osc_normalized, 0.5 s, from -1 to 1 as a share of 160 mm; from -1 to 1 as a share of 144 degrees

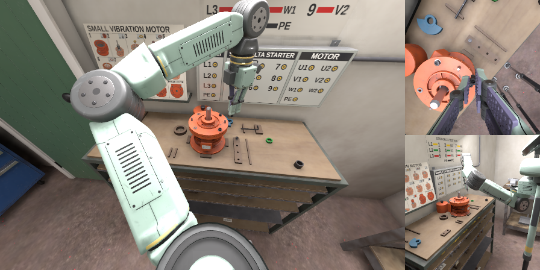R 674 -32 229, 0 0 -100, -79 -62 0, 9. Base. Head 9 43. Camera 238 13 494, 72 11 -68, 15 -99 0

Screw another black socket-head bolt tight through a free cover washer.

[-0.033, 0.162, 0.126, -0.001, -0.001, 0.319, 0.89, 0.000, 0.000, 0.000, 0.000, 0.000]
